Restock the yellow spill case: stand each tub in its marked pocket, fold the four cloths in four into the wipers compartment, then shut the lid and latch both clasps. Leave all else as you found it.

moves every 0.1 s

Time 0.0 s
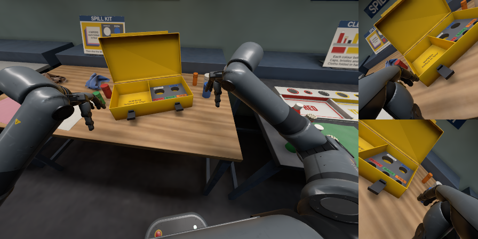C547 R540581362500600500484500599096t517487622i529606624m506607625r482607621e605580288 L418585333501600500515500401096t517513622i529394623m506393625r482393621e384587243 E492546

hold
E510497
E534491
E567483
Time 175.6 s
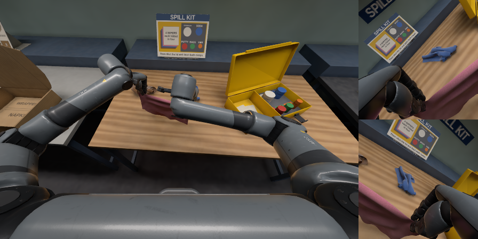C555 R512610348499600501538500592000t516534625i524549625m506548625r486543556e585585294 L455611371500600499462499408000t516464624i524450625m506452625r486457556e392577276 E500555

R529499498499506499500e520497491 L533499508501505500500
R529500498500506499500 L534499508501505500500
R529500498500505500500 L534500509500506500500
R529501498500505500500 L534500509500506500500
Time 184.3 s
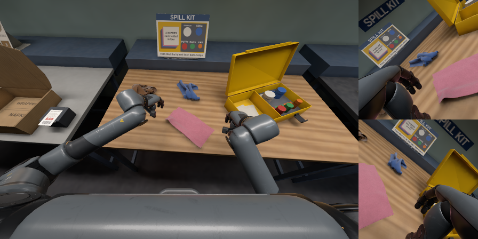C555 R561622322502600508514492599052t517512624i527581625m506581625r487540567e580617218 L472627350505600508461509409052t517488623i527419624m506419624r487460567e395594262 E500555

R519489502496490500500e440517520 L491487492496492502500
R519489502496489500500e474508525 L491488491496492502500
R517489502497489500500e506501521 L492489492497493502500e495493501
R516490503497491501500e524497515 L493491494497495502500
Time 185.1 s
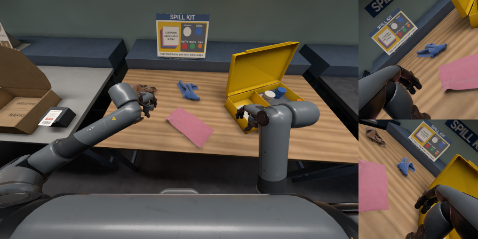C555 R574614323500600500489500599052t517512624i527581625m506581625r487540567e573621230 L465619344500600501477501403052t517488623i527419624m506419624r487460567e392591262 E500555

hold
hold
L501501500501501499500t500495500i500505500m500504500
L502504501502502499500t500494500m500505500
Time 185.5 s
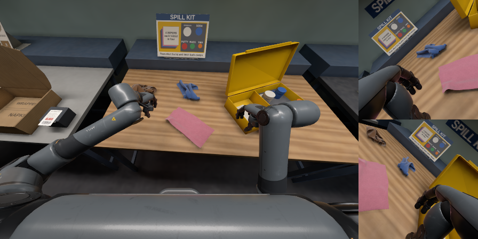C555 R574614323500600500488500599052t517512624i527581625m506581625r487540567e573621230 L465619344501600501476502403047t517485624i526421624m506421624r487460567e392591262 E500555

L503508502504504498500i500505500m500505500
L505511502506506497500t500496500i500505500m500505500
L506514503508507496500t500501500i500500501m500500501
R500500500 L508516504510509494500t500496500i500502500m500502500r500500499
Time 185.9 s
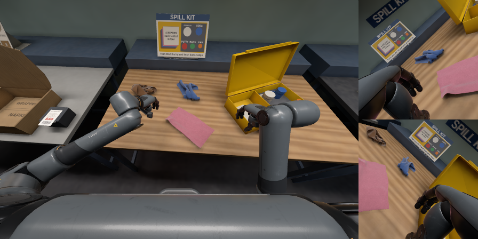C555 R574614323500600500488500599052t517512624i527581625m506581625r487540567e573621230 L468624346506599511467512406040t517482624i526425625m506425625r487460567e392593258 E500555

L509519504511510494500t500499500r500500499
L508520504511510494500t500496499i500504499m500503499
L509521504512511493500t501491498i500506499m500506498r500500498
L509521505512511493500t500498500i500501500m500501500r500500501
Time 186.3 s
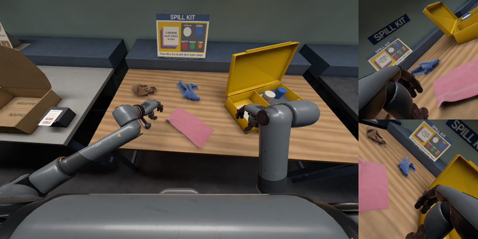C555 R574614323500600500488500599052t517512624i527581625m506581625r487540567e573621230 L472632348517596524457529415031t517477623i526429624m506429624r487460565e392597250 E500555

L509521505512511493500t500502501i500498501m500498501
L509521505512511494500
L509521505511511494500
L509520505510510494500
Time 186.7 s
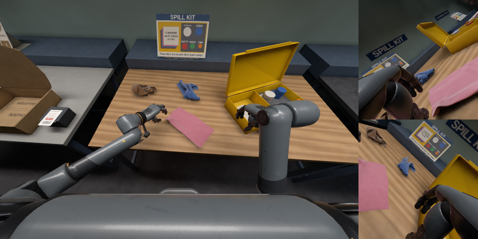C555 R574614323500600500488500599052t517512624i527581625m506581625r487540567e573621231 L477642351532587537446549431035t517478624i526428625m506427625r487460567e394600247 E500555

L509521506509508495500
L510522508507506496500
L510519508504504497500
L508516507
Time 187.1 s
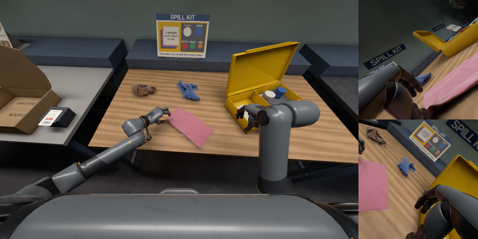C555 R574614323500600500488500599052t517512624i527581625m506581625r487540567e573621230 L481650354539582541444557440035t517479624i526427625m506427625r487460567e399603249 E500555

L506513507
R500500500 L505511506
L505511505
L505511505
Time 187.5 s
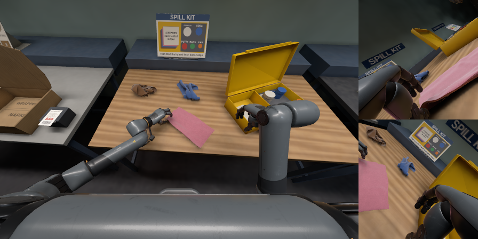C555 R574614323500600500488500599052t517512624i527581625m506581625r487540567e573621231 L483655357539582541444557440035t517479624i526427625m506427625r487460567e403606252 E500555

L505509505
L504508504
L502505502
hold
